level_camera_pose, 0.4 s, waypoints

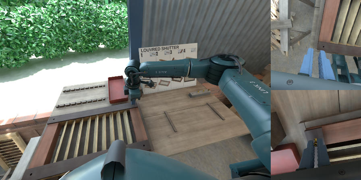R -14 421 357, -3 100 2, 23 3 -97, 8. L -415 287 86, 1 100 0, 99 -1 15, 13. Base. Head -9 43. Camera 492, 0 68 73, 100 0 0
R496605339497600502523503403008 L396572271501600500599499515013 B500500500 E500500

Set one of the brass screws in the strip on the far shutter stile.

R496608339497600502523503403000
